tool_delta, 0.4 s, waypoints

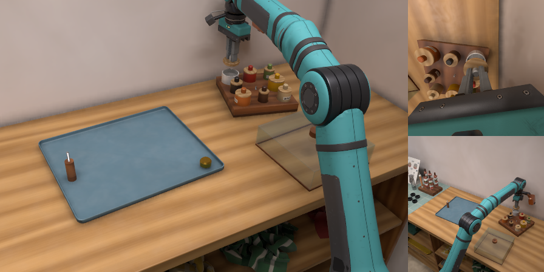R 119 624 1306, 0 100 0, -55 0 84, 15. Base. Camera 748, 3 59 81, 100 -4 0

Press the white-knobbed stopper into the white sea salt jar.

R500499525500500500485 B500500500
